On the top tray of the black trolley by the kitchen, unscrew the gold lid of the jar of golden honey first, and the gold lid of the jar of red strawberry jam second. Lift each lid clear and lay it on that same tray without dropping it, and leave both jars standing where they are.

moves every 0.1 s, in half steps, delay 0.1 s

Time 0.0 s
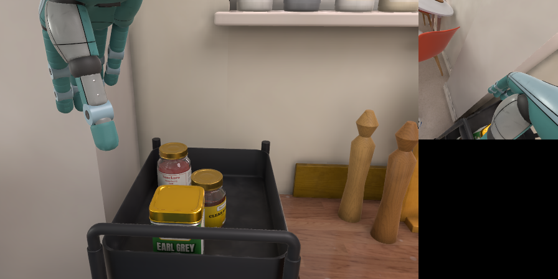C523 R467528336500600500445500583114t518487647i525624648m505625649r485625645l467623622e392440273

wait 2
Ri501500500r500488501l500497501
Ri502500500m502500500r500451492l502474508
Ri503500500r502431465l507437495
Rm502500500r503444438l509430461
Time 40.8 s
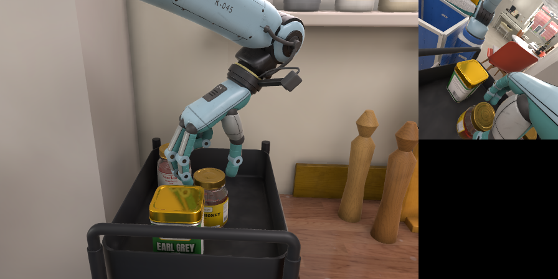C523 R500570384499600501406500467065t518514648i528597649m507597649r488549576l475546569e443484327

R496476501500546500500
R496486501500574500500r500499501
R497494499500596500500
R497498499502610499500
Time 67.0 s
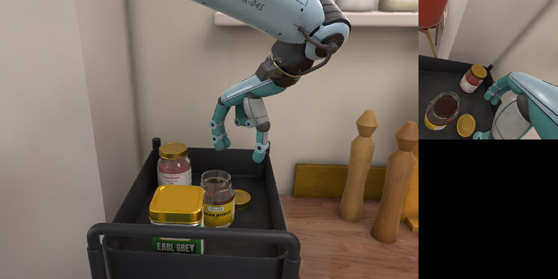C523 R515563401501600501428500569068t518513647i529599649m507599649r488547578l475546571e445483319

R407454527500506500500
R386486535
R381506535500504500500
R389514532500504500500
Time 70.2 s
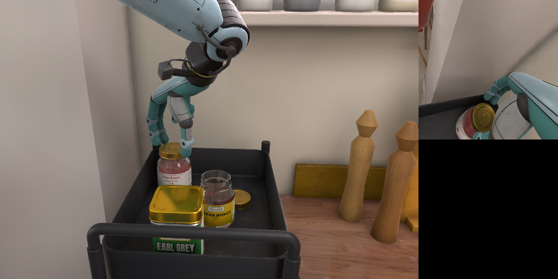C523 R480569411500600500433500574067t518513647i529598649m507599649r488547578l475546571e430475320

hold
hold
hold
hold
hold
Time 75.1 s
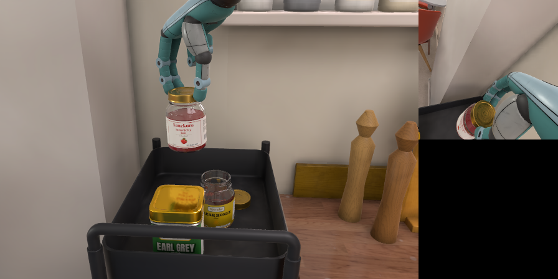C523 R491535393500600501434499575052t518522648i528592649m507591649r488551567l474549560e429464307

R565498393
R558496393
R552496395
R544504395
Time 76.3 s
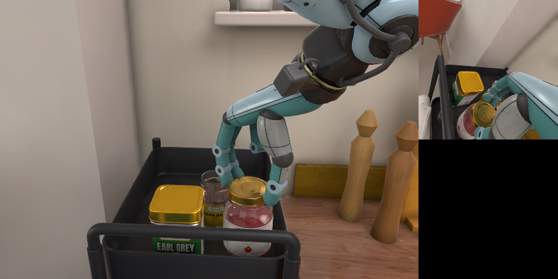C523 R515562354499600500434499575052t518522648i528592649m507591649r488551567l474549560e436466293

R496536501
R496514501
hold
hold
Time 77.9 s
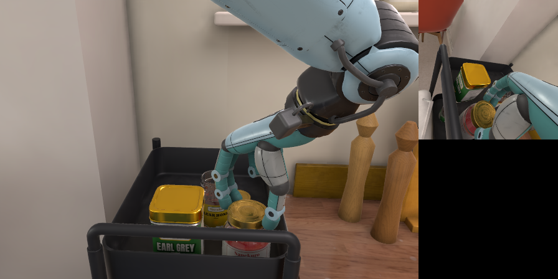C523 R515570354500600500434500575055t518519648i529593649m507592649r488551567l474549560e439470294

Ri500501500m500501500
Rt500499500i500502500m500502500
Rt500495500i500505500m500506500r500499502l500499502
Rt500493500r500497504l501497503
Rt500496500i500502500m500502500r500498507l500499505
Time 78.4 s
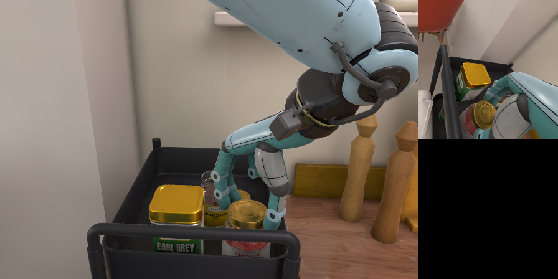C523 R515570354500600500434500575061t518517648i529596649m507595649r488551567l474549561e440470294

Rt500499500i500499500m500499500l500499503
R496488501t500501500i500498500r500500503l501500506
R497474502r500500502
R497470502t500501500r500500502l501500504
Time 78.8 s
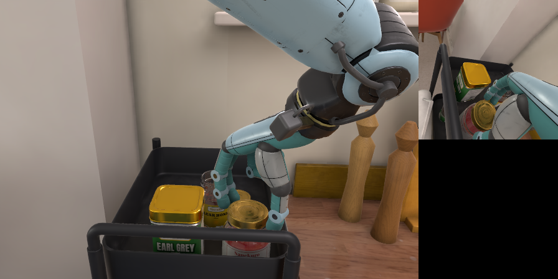C523 R515570354500600500434500575066t518513648i529598649m507597649r488548574l474547567e440470294

Rr500500502
Rr500500502
Rr500500502
hold
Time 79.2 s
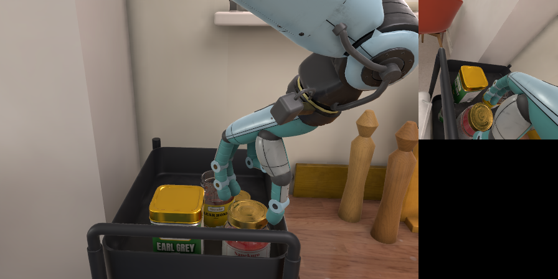C523 R515566354500600500434500575065t518514648i529597649m507597649r488548577l475547570e439469294

Rm500499500
R496502501t500504500i500496500m500496500
R494506502500498500500t500505500i500495500m500495500
hold
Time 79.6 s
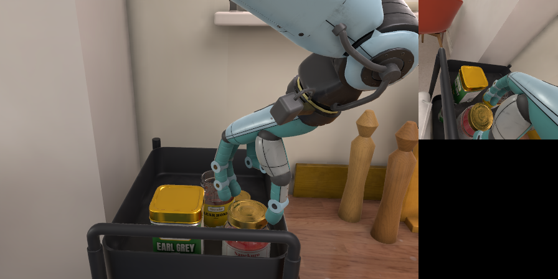C523 R515566354500600500434500575060t518516648i529595649m507594649r488548578l475547571e439469294

R494504502t500505499i499497499m500497499
R496500501t500499500i500499500m500499500
Rt500499500m500501500
Rt500500501m500501500
Rt500501500i500499500m500499500
Rt500504500i500495500m500496500
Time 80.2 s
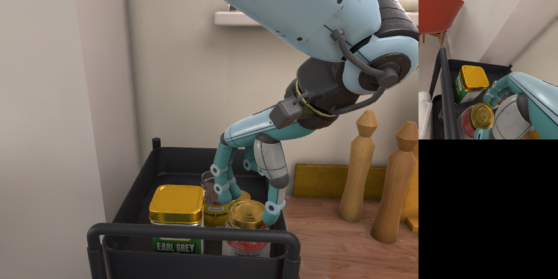C523 R514567355500600500433500574055t518519648i528592649m507592649r488548578l475547571e439469294

Rt500501500i500494500
Rm500495500
Rt501508499i499496499m500498500
Ri499497499r500500499l500500499
Rt500509499i499496499m500498499r500500498l500500498
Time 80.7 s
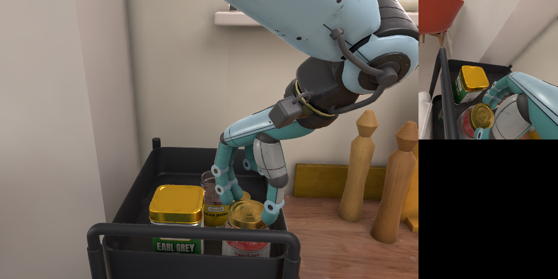C523 R514567355500600500433500574048t518521648i528587649m507587649r488548578l475547571e439469294

R497504499t500507499i500496500m500497499r500500497l500500497
R497510499t500506499i500496500m500496499r500500497
R498516501t500507499l500501498
R498522501t500508499i500496499m500495499
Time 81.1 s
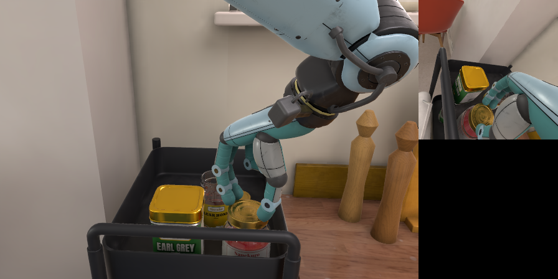C523 R514567355500600500433500574041t518527647i528584649m507587649r488548575l475547568e439469294

Rt501509498r500501499
Rt501511498i500496499m500495499r500501499l501500499
Rt501512498i500496500r500501499
Rt502514498i500495500m500494499r500500499
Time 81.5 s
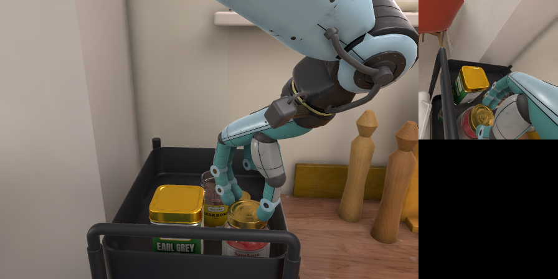C523 R514567355501600501433500575040t517526648i528582648m507585649r488549573l475548567e441471295

R504522499
Rt502516497i499495499m500493498r500500499l500500499
R508524494
R511528488t502517496i499493498m500492497r499501498l500500499
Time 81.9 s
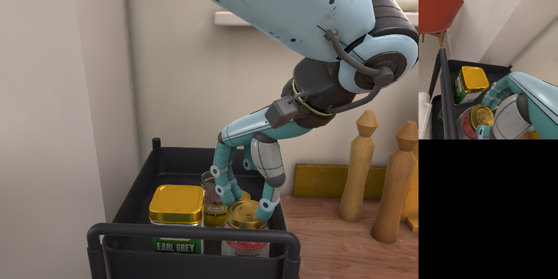C523 R514567355500600501433499574040t517526648i528582649m507586649r489549572l475548566e443472295

R520532479t502518496m500491497
R524536471
R525540469t502519495i499489498m500489496l500501499
R521542471
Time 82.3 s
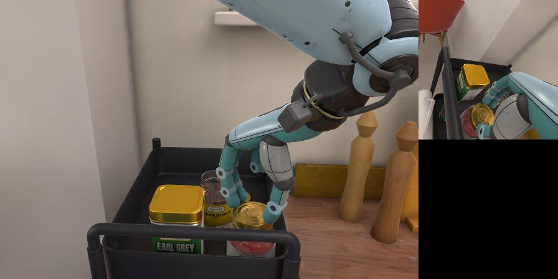C523 R517567352500600501433499574040t517528647i528585648m507588649r488550571l474548565e445473294

R515544475t503520495i498488498m500487496r500500499
R511544480t503521495i498487498m499486496l501500499
R508544483t504522494m499485496r500501499
R508544480
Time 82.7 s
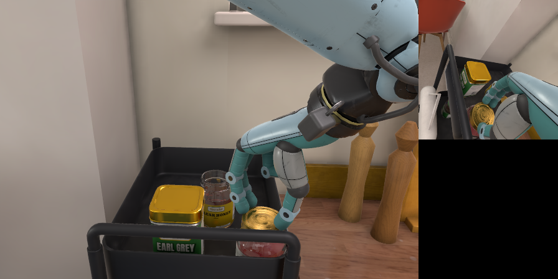C523 R520567349499600502433498574040t516530647i529586648m508590649r488550570l474549564e448475293

Rt504522494i498483497m500482495r500501499l500500499
hold
Rt504522493i498480496m500479494r500500498
hold
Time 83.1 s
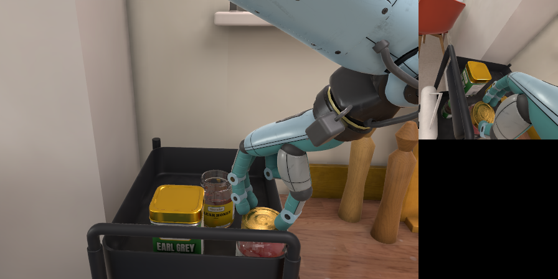C523 R520567348498600503433497574040t516534646i529589649m507593650r488551569l474549563e448475292

Rt504523493i498479496m499478494l500501499
Rt504524492i498478496m499477494r500501499
R504546488
R504550488t505525491i498477495m499476493l501500499
R503554486
R503556486
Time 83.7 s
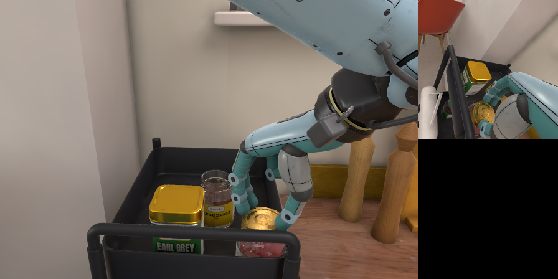C523 R520567348498600504433496574040t516534646i529590649m507594650r488551567l474550561e449475292

R501556484
R501556484
R500558483
hold
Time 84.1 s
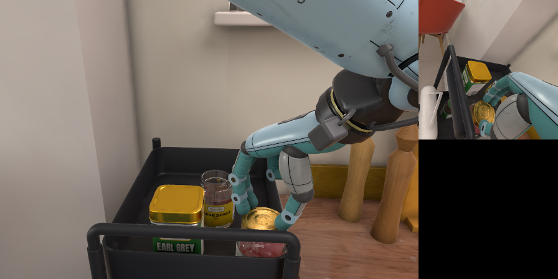C523 R520567347498600504433495574040t516535646i528591649m507595650r488551567l474549561e449475292

R500558483
hold
hold
R501556484489496495500
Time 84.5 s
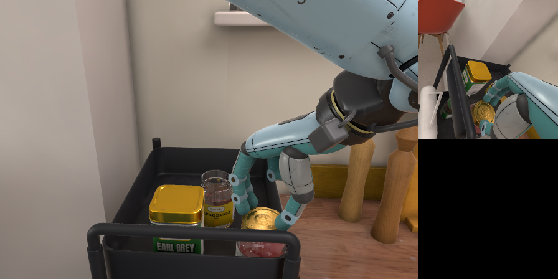C523 R521567347498600505434495575040t515536645i528592649m507596650r488551567l474549561e449475291

R501558484489488495500
R501558484489480495500
R501558484488476496500
R501556484488474496500
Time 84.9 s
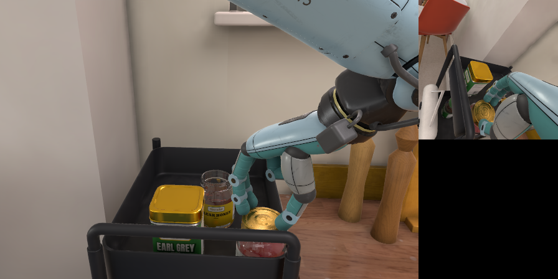C523 R521567347499600505429495570040t517536645i527593649m506596650r488551567l474549561e450476292

R500556483488472496500
R501556484489472495500
R500556486489472495500
R500556486489472495500
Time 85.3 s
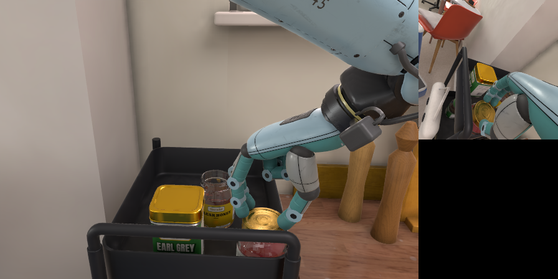C523 R521567347498600505419496558040t516536645i528592649m505595650r488551567l474549561e452478294

R500558486489472495500
R500558486489472495500
R500556486491472494500
R500556486491470494500
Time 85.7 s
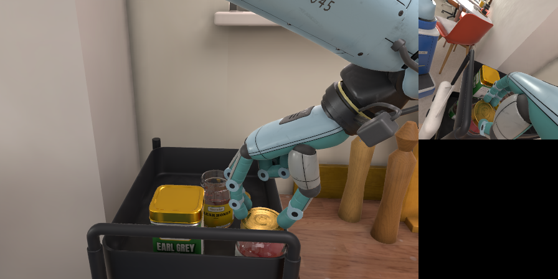C523 R521567348497600504411496545040t518536645i527592649m505595650r488551567l474549561e454481297

R500556486491464494500
R500554486491460494500
R500556486491456494500
R500556486493456493500
